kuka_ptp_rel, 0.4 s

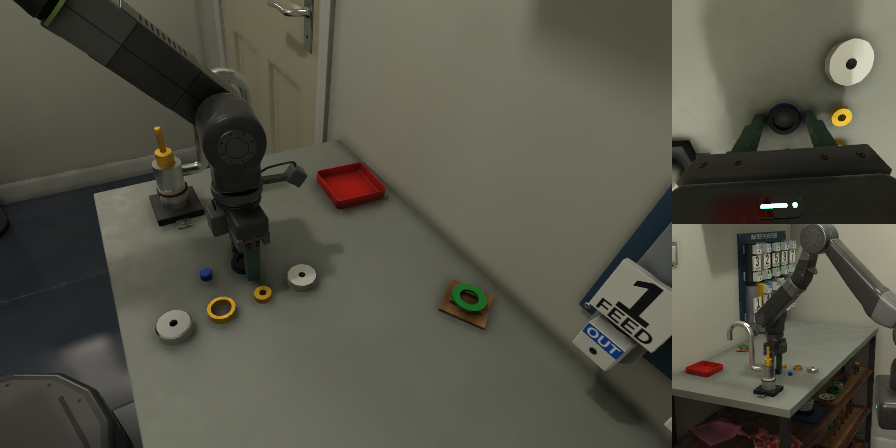R joints 24 58 77 0 45 -7, 543 -287 12, 0 0 -100, -29 -96 0, 58. Torso joints 452. Base. Camera 300 -671 481, 58 48 -66, 68 -73 7

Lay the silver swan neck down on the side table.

PTP_REL {A1 1.96, A2 -6.73, A3 0.90, A4 6.81, A5 2.56, A6 -13.91}
